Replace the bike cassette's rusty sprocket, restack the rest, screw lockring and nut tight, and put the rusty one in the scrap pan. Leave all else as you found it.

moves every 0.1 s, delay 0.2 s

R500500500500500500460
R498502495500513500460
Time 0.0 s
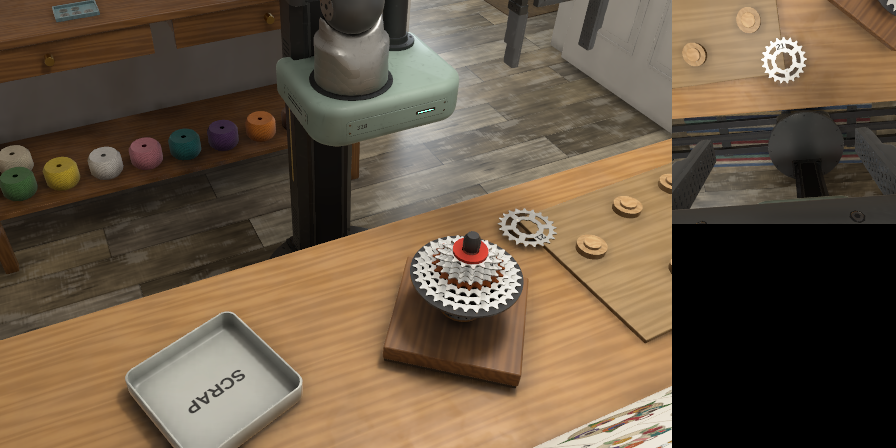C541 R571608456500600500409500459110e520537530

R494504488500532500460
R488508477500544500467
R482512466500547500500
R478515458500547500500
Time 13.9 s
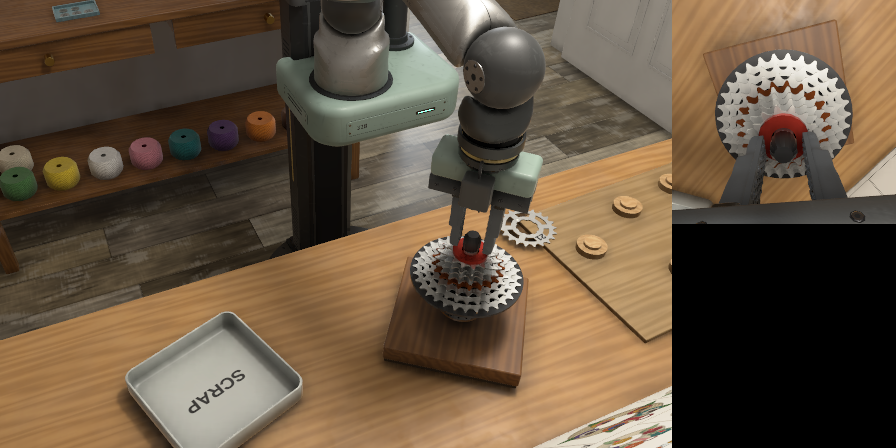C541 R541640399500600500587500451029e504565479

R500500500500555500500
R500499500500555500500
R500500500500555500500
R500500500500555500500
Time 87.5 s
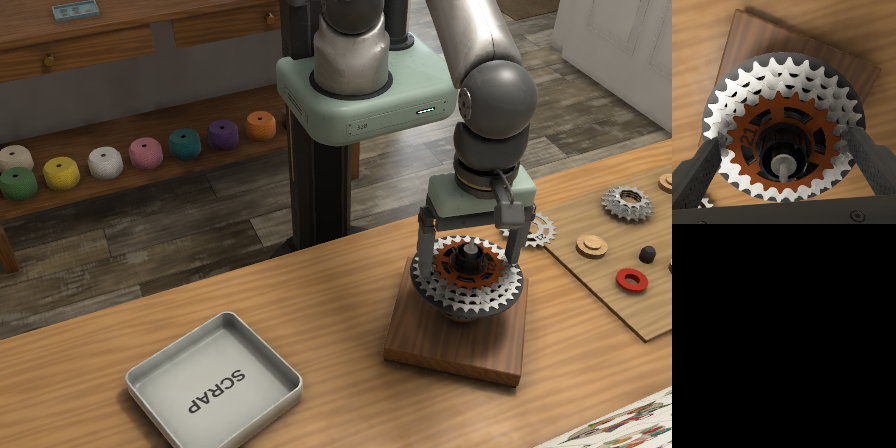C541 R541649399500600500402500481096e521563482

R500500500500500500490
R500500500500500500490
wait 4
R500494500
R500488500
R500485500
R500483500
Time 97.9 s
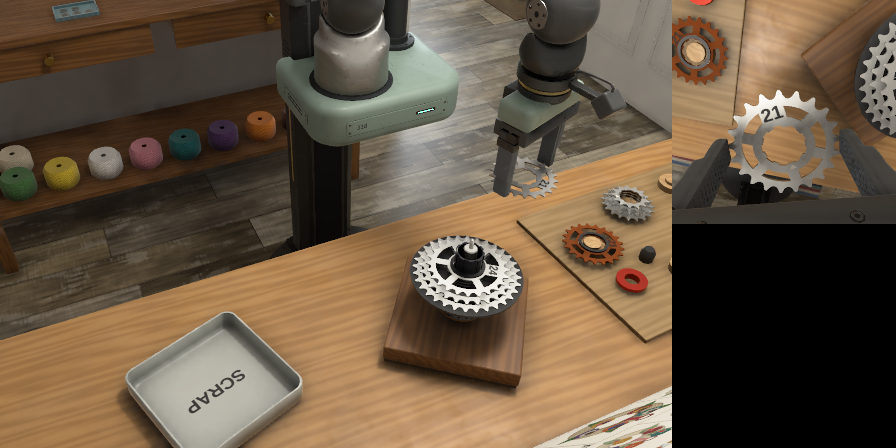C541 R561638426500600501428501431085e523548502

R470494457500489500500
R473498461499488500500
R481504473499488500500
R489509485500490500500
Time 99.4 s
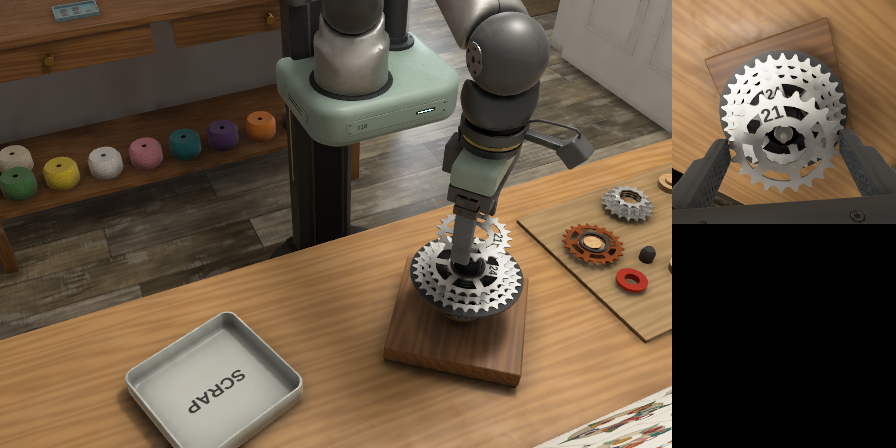C541 R541637399500600500454500411085e516561484

R500512500
R500509500
R500506500
R500503500
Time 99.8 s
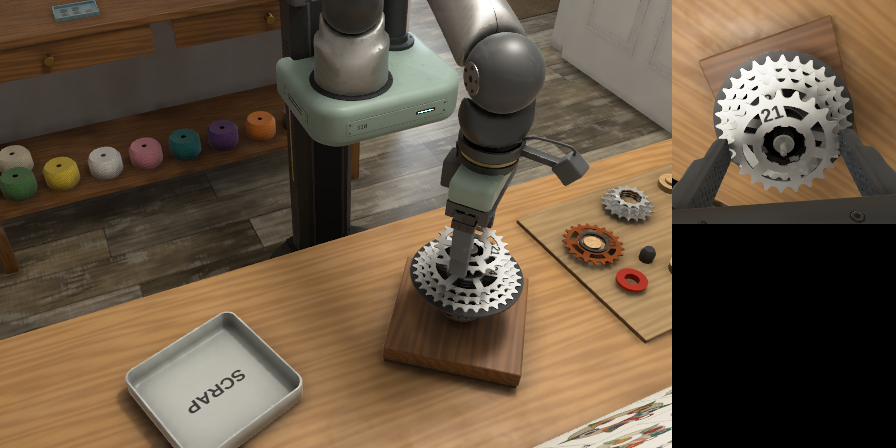C541 R541642399500600500454500411085e516562482

hold
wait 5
R500502501
hold
hold
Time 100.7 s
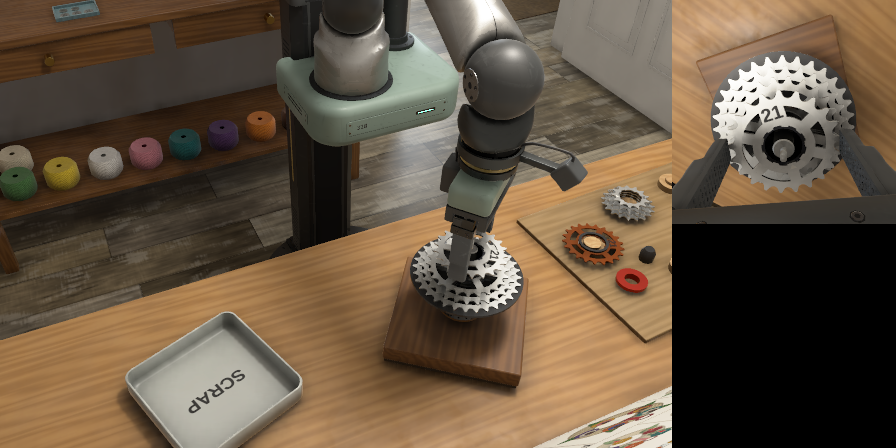C541 R541644399499600500454500411085e516563482

R500502501500500499500
hold
hold
hold
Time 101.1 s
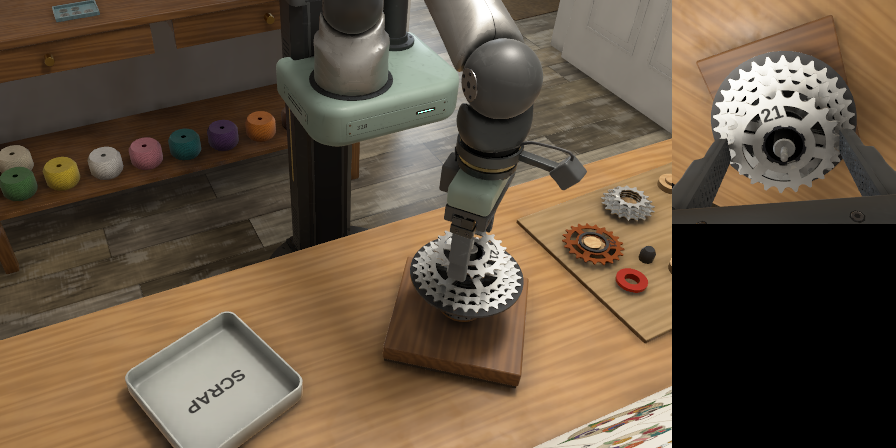C541 R541644399500600500454500411085e516562483

hold
R500501500
R500502499
R500504499
R500505500
R500506500
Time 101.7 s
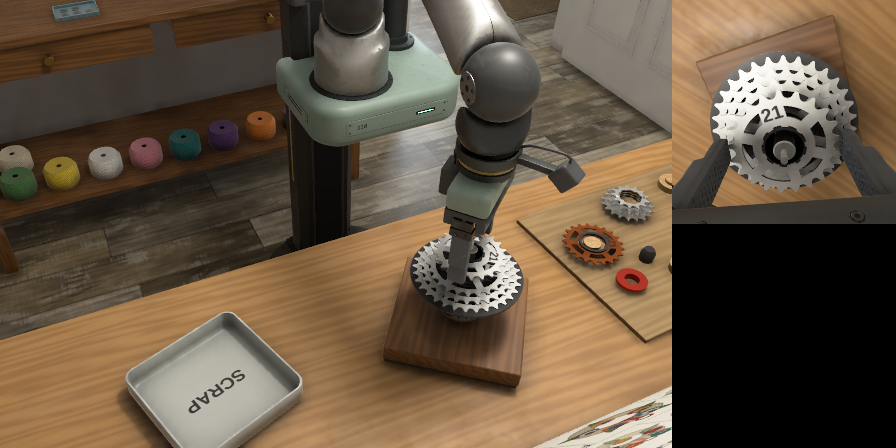C541 R541645399500600500454500411085e515563482

R500507500
R500507500
R500506500
R500504500
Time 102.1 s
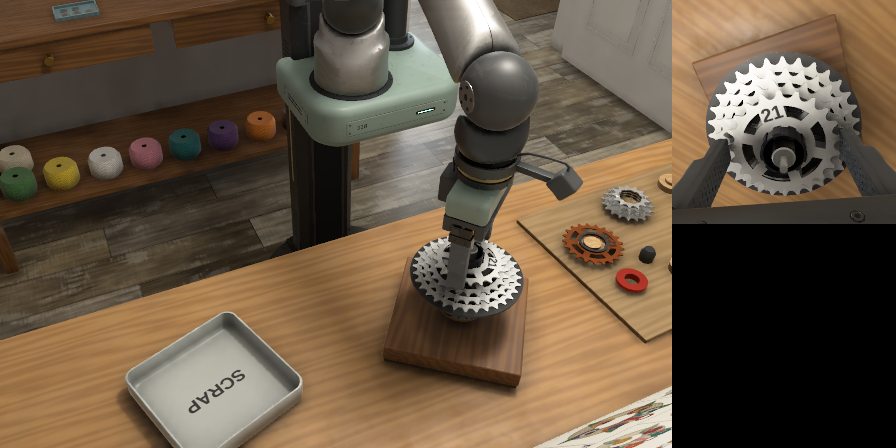C541 R541647399500600500454500411085e515563482

hold
hold
R500501500500500500510
R500501500500500500506
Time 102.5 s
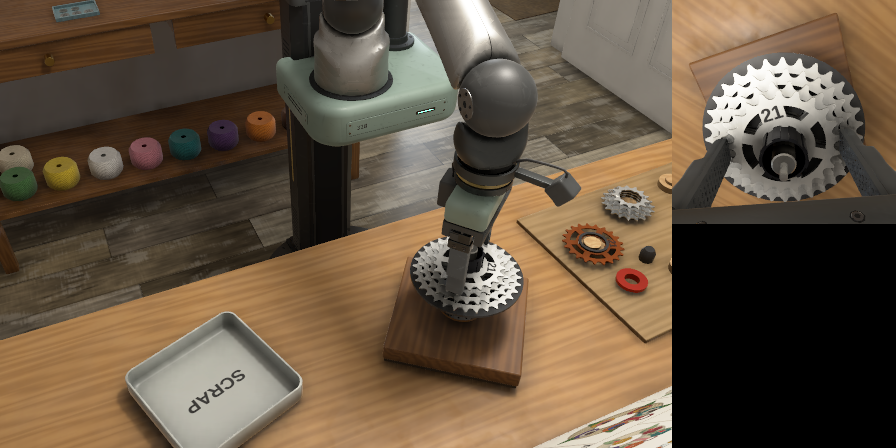C541 R541649399500600500454500411085e516564481

hold
hold
hold
hold
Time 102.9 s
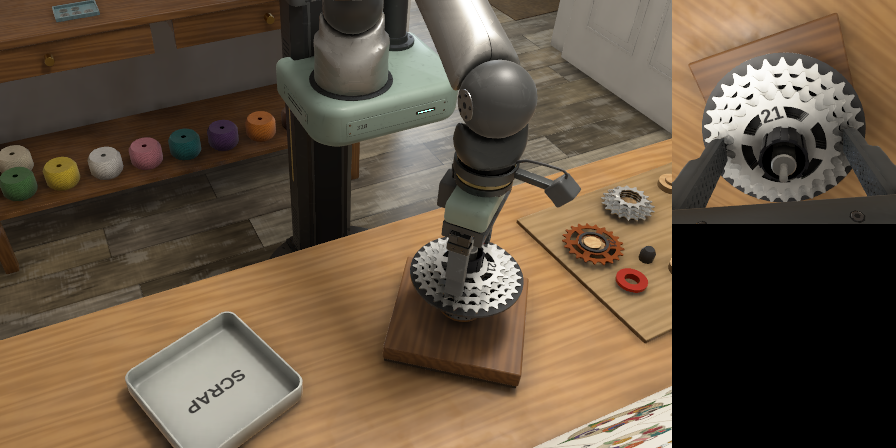C541 R541649399500600500454500411091e516564481

R500491500500501500500
R500481500500503500500
R500469500500505500500
R501462501500507500500
R508467505500507500500
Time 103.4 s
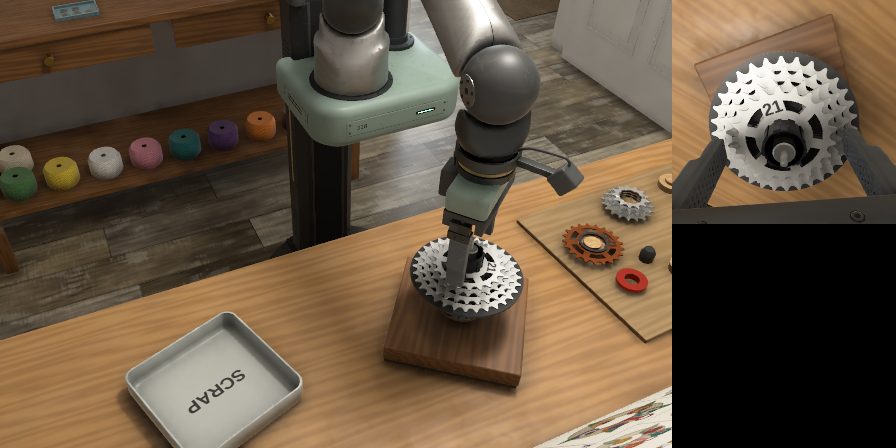C541 R541644399500600500451500413091e516563482

R517479511500507501462
R528495518500507501500
R536509524500508500500
R541515526500508500500
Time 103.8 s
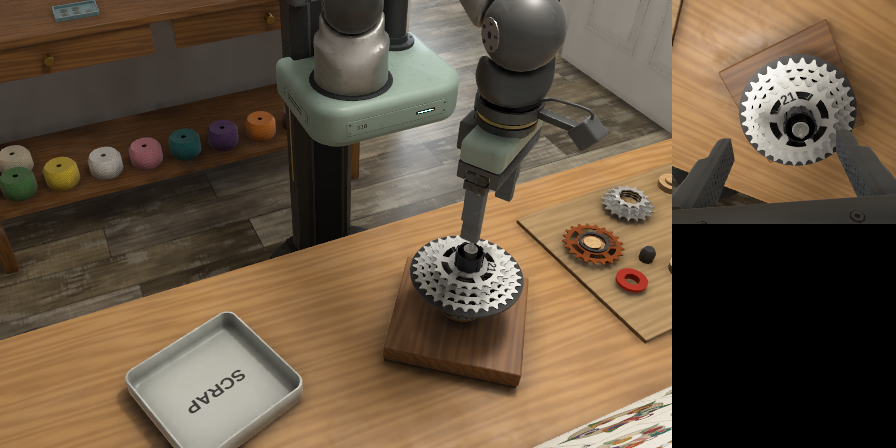C541 R547632402500600500442500419065e518559486

R543516528500507500500
R543516528500507500500
R542516528500507499500
R543517528500507499500
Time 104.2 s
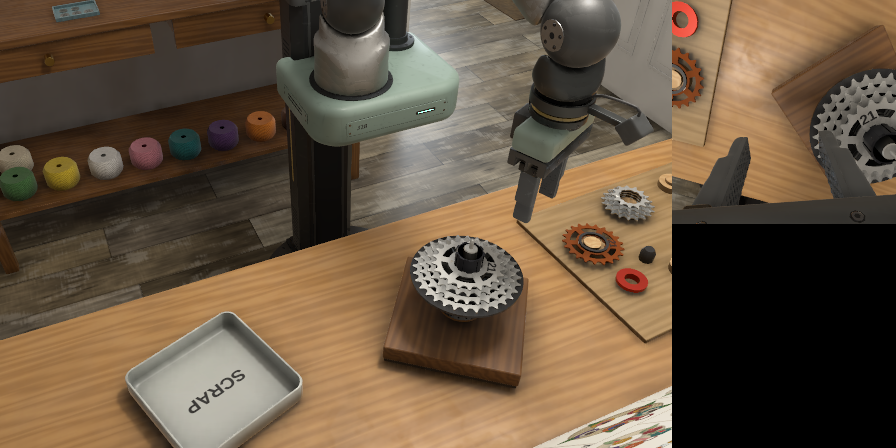C541 R565638414500600500433499426053e525556492

R542517528500507500500
R540522526501507500500
R536528524501508500500
R529534518500508500500
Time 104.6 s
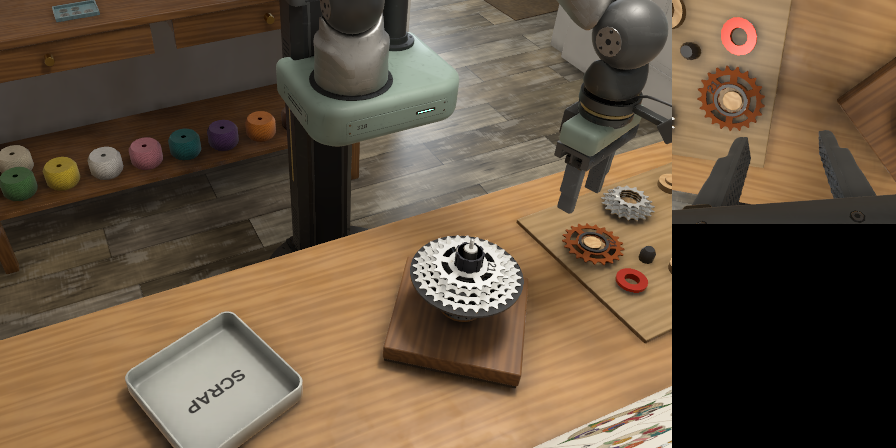C541 R584646427500600500425500434053e533555496

R521537513500507500500
R511531507500507499500
R504521503500507499500
R501510501
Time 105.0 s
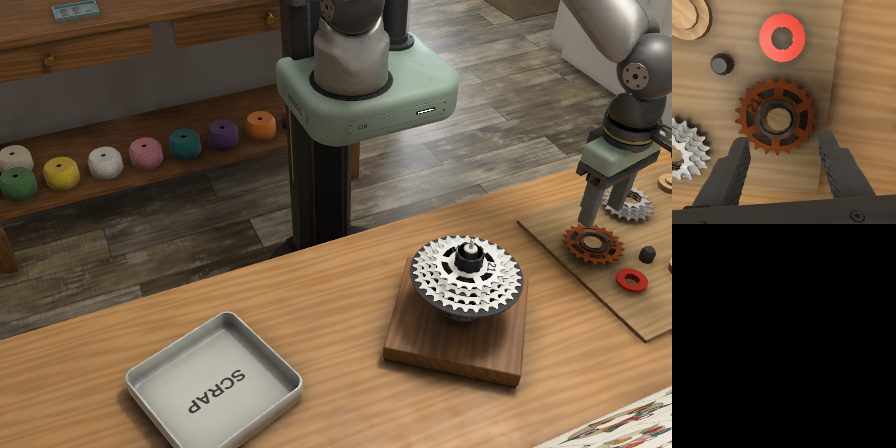C541 R595661434500600500418500443053e542560495

R500503500500501500500
hold
R500500500
hold
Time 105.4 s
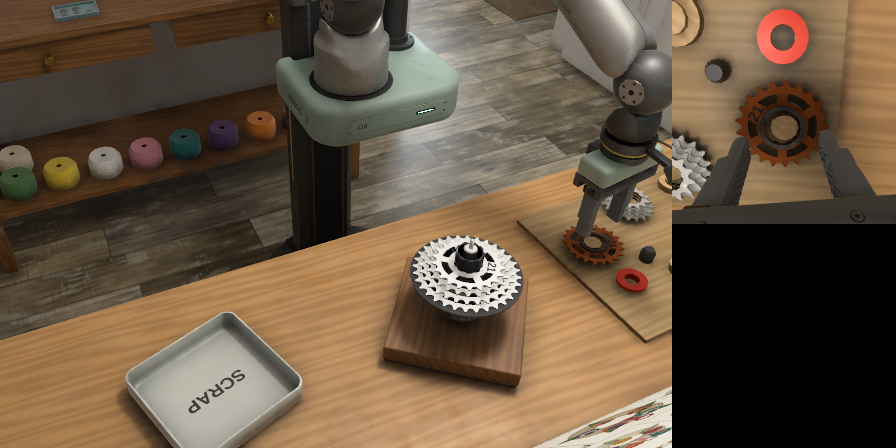C541 R595665434500600500415500448053e544561494

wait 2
R501506500
R501512500
R501516501
R500515501
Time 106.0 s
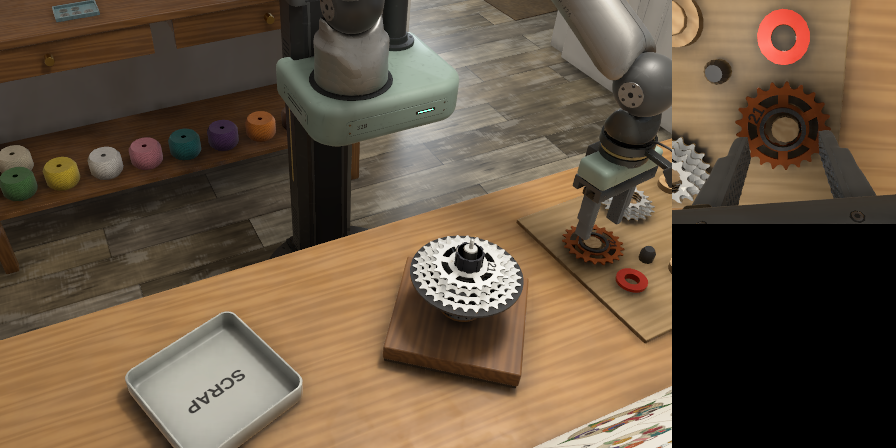C541 R596666434500600500415500448053e544562493

R500512500
R500509500
R500505500
hold
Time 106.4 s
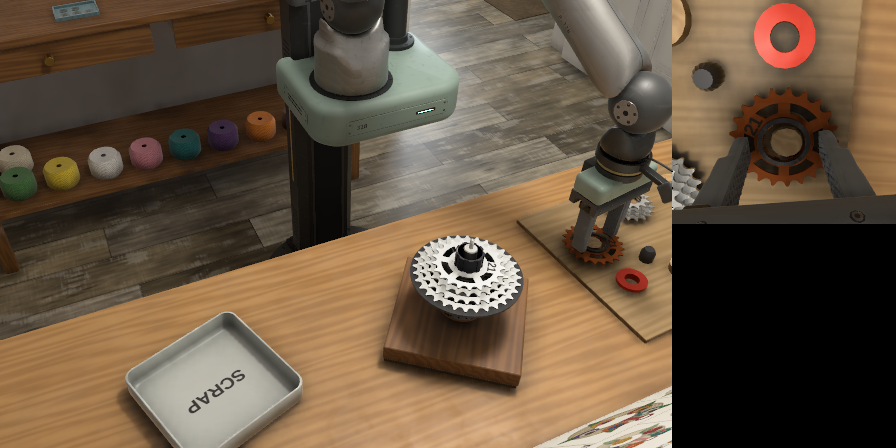C541 R596672434500600500415500448053e545564492

hold
R500500500500500500460
R500500500500500500460
R500500500500500500460
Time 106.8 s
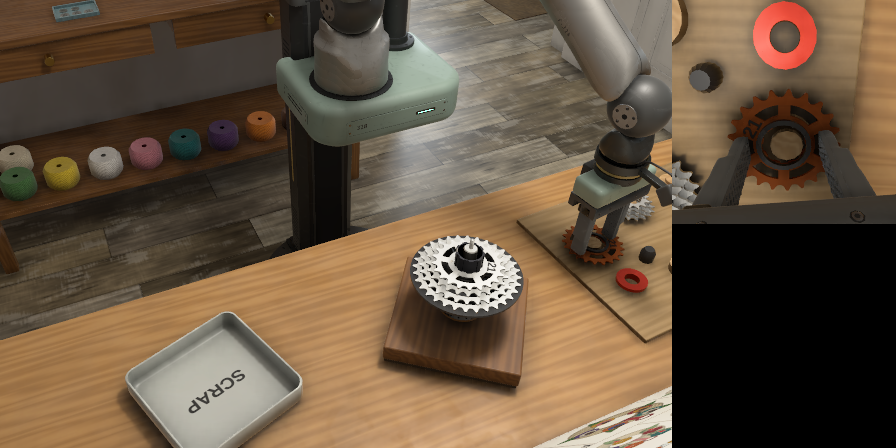C541 R596673434500600500415500448048e546565491

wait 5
R500493500
R500485500
R500474500500501500500
R497464498500502500500
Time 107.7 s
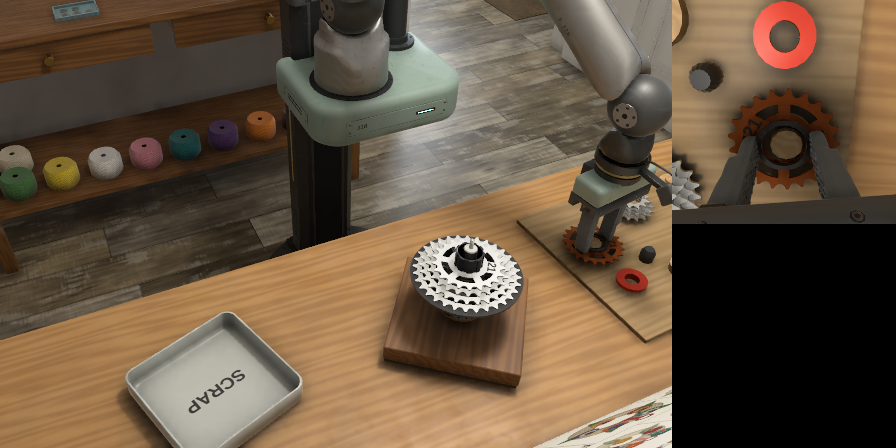C541 R596672434500600500415500448040e545564491

R490456494
R482455488500501500500
R472462481500502500500
R464472476
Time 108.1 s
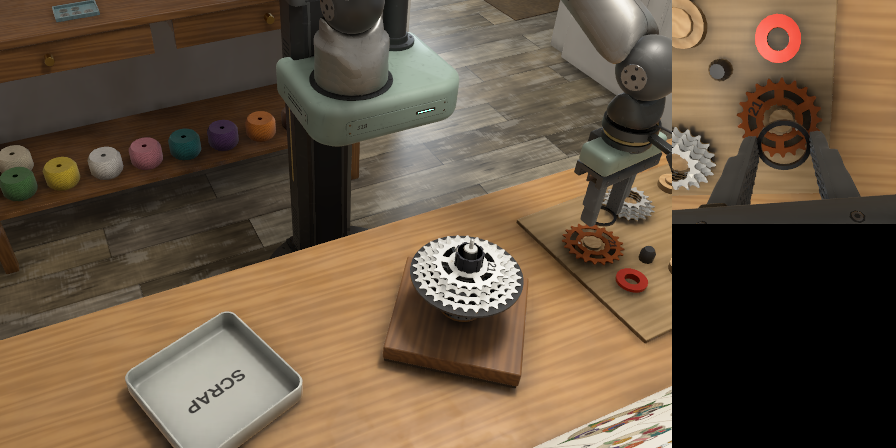C541 R594657433500600500414500449040e541559496

R458480473500501500500
R456485471500502501500
R456487471
R456487471500501500500
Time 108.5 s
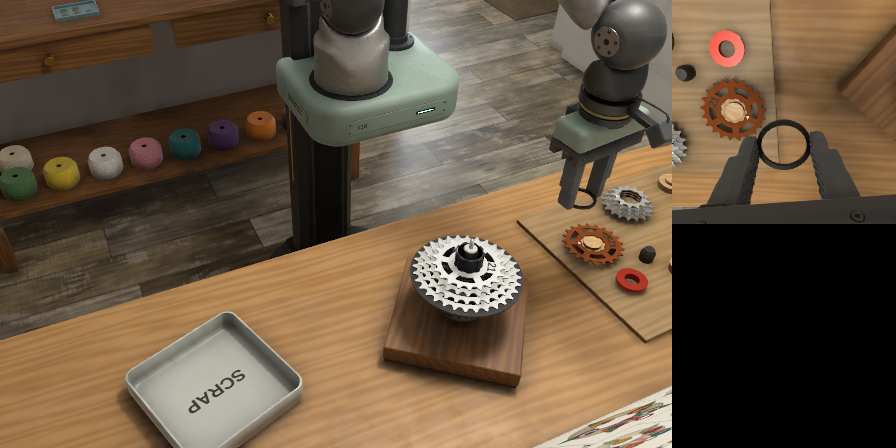C541 R581644425501600500413500451040e533555496

R456487471500502500500
R456488471
R458490472500501500500
R461493475500502500500
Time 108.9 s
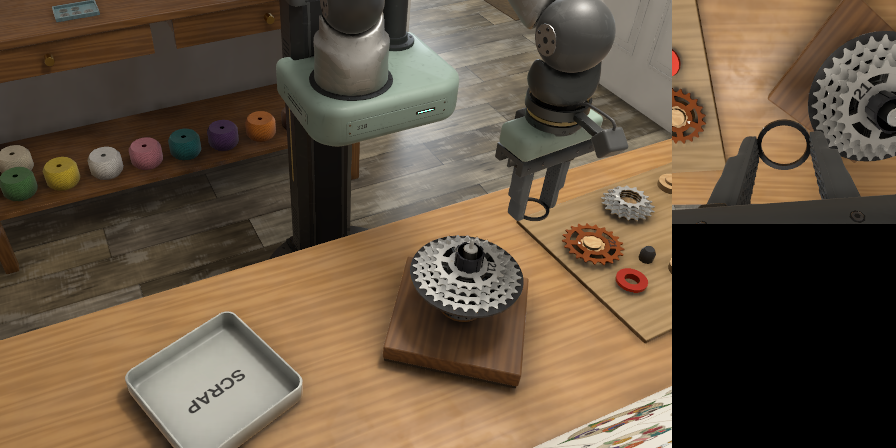C541 R559637410500600500412500453040e526556492

R472502482
R484508490500501500500
R494506496
R498502499
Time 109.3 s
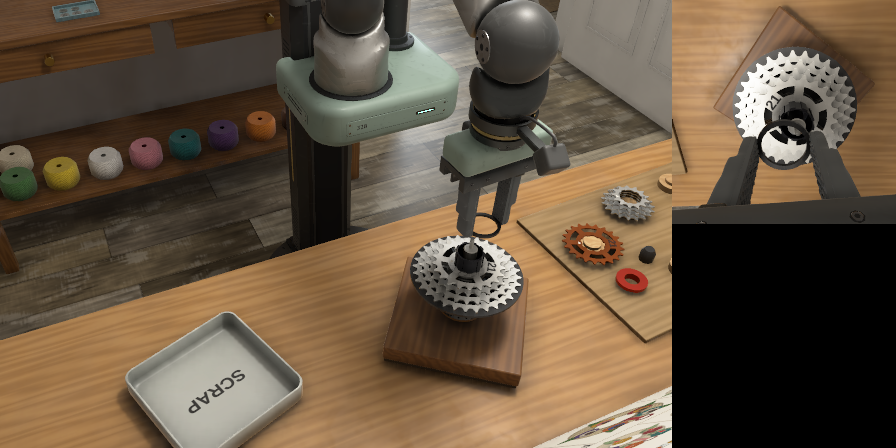C541 R543635400500600500411500455040e520560486

hold
hold
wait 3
R501506500
R501513500
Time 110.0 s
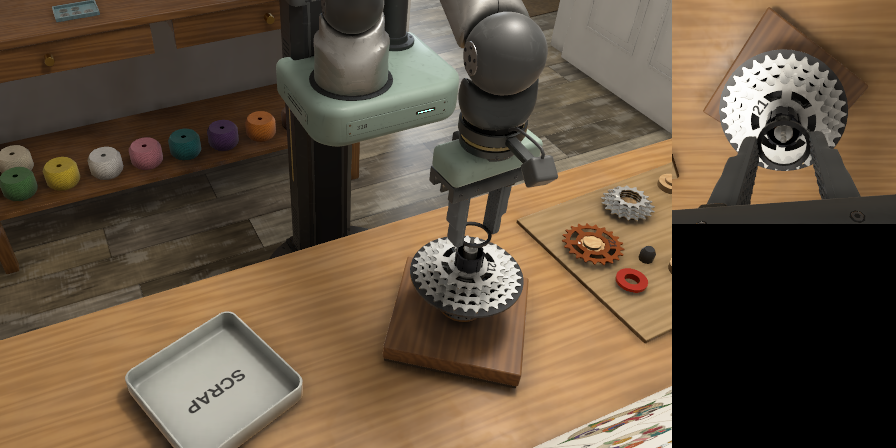C541 R541637399500600500410500456040e520561485

R500515500
R500513500
R500510500
R500507500
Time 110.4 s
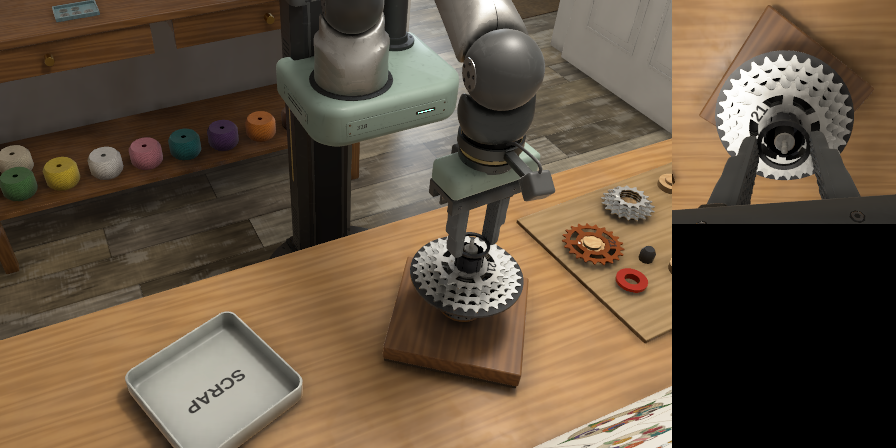C541 R541642399500600500410500456040e520562484

hold
hold
hold
R500503500
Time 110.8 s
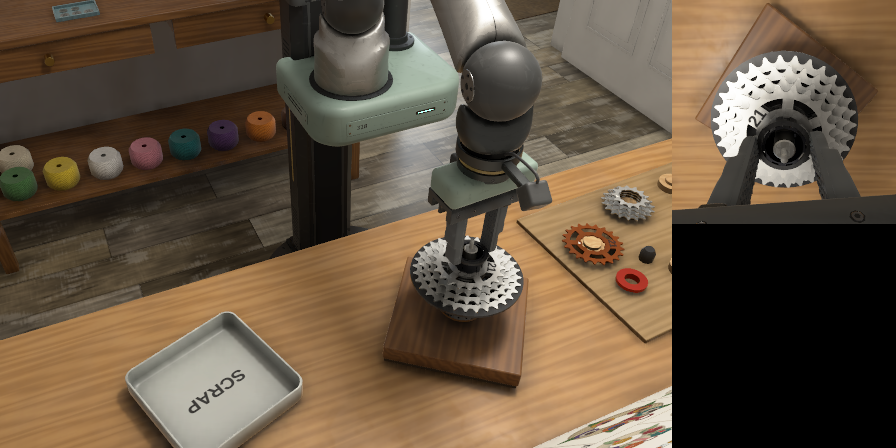C541 R541644399500600500410500456040e520562483

R500506500
R500507500
R500507500
R500507500
R500506500
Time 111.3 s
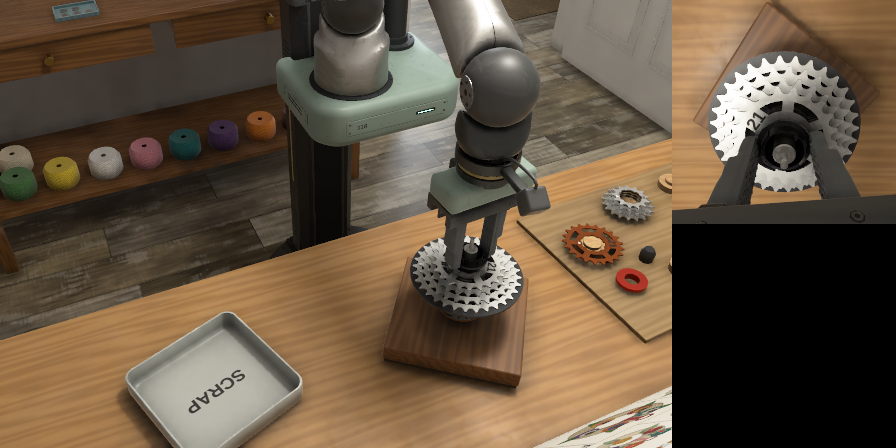C541 R541646399500600500410500456040e520563483

hold
R500501500
hold
hold
R500501500500500500510
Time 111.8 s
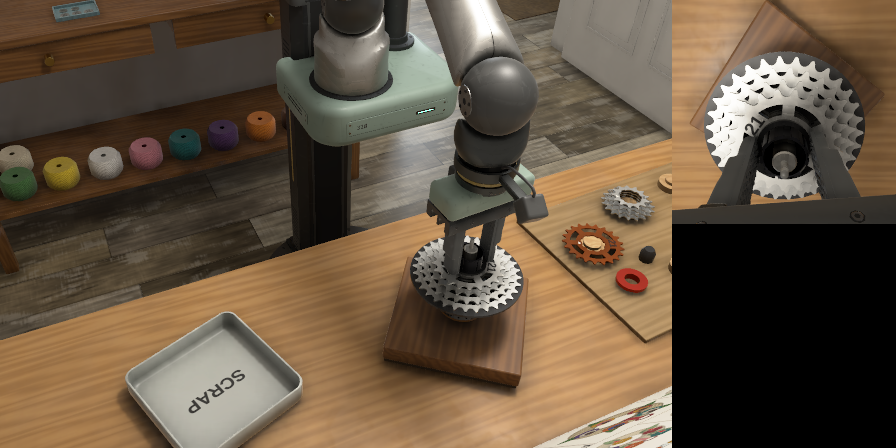C541 R541648399500600500410500456040e520563483

R500501500500500500506
hold
hold
hold
hold
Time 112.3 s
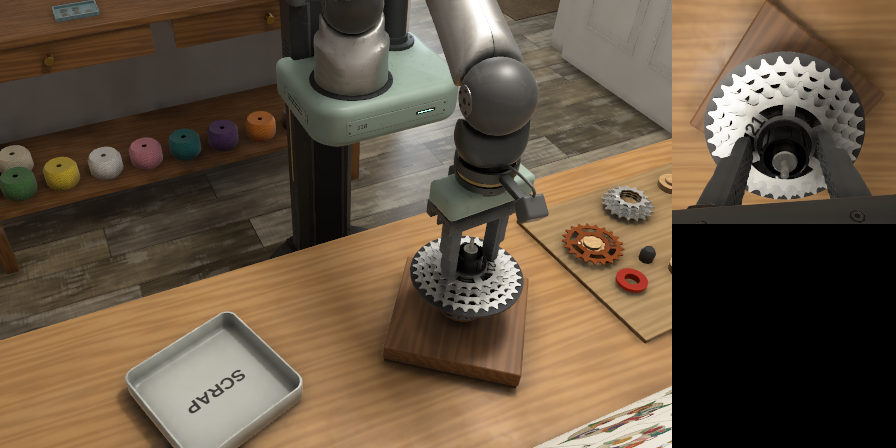C541 R541648399500600500410500456050e520563483

hold
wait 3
R500493500
R500482500500499500500
R500469500
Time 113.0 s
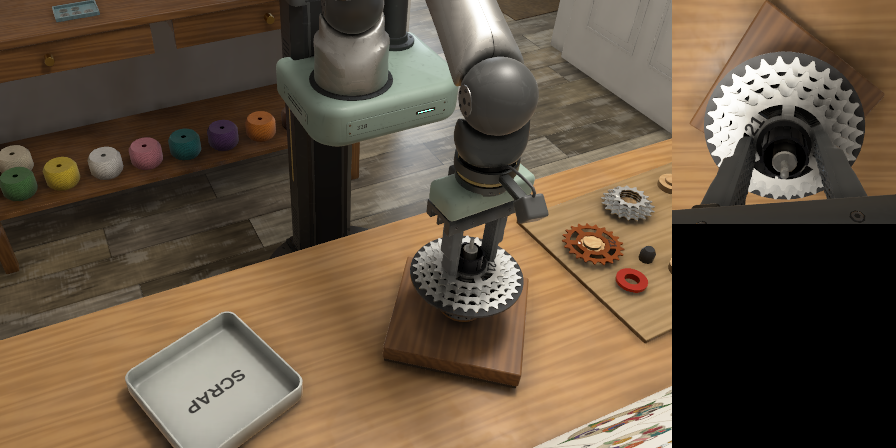C541 R541648399500600500410500456046e520563483

R501462501500498500500
R509468506500497500500
R518480513500497500540
R528497522500498500540
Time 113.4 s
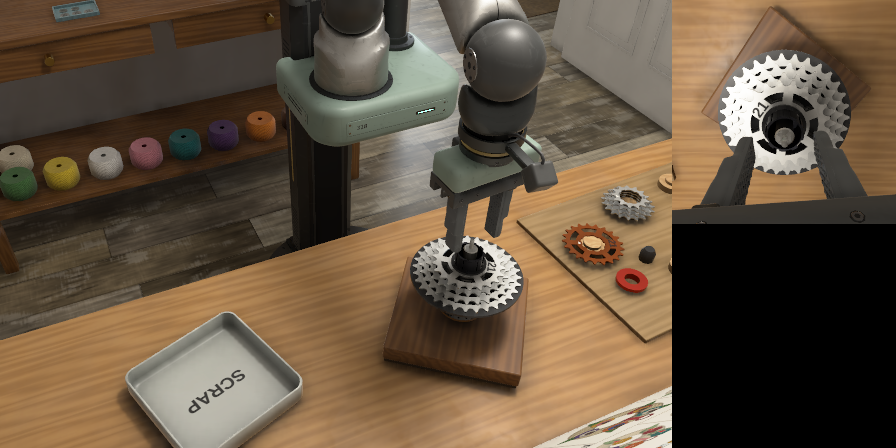C541 R542636399500600500411500454046e520560485

R535509528500498500540
R539515531500498501517
R540516531500498500500
R541516532500497500500
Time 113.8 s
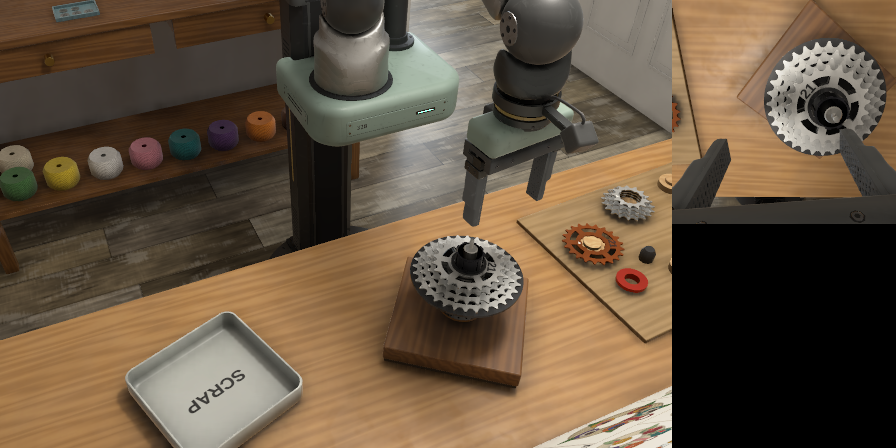C541 R553633408500600500413500451086e523556491

R541516532500497500500
R541516532500498500500
R540515531501498500500
R540515531501497500500
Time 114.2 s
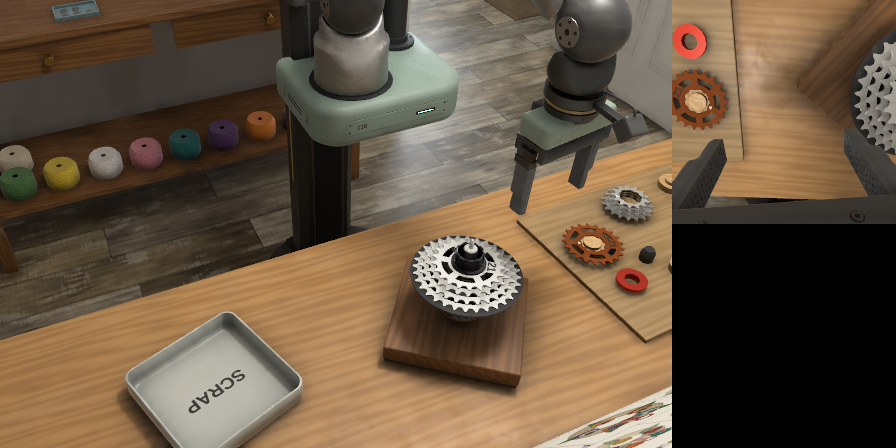C541 R571641422500600500415500447093e530553497

R541516532500497500500e513501505
R540515532500498499500e514502505
R540516531500498499500e518504505
R541517531500497500500
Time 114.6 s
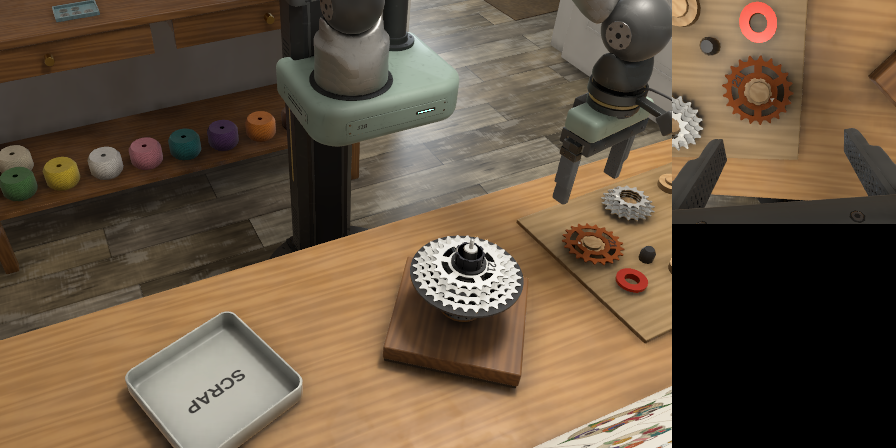C541 R589648436499600500417499444093e536553501

R539518531
R535521528500498500500
R530524524500497500500
R520523515500497499500
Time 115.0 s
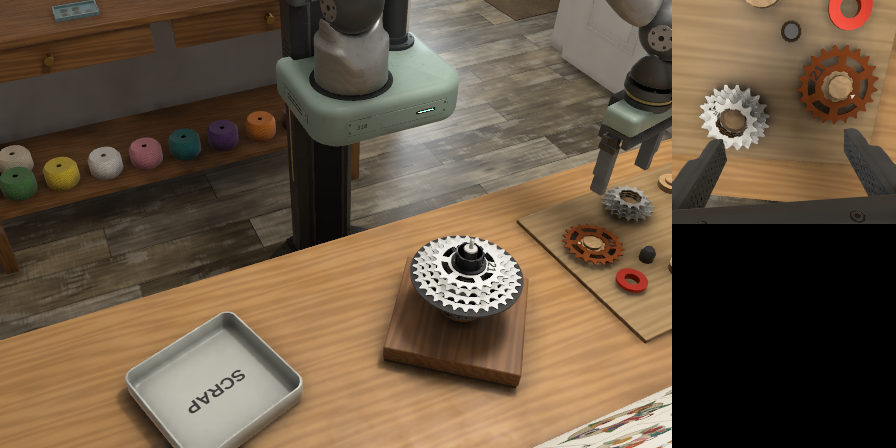C541 R607655450500600500419500441093e545556503

R509519507500498499500
R503510502
hold
hold
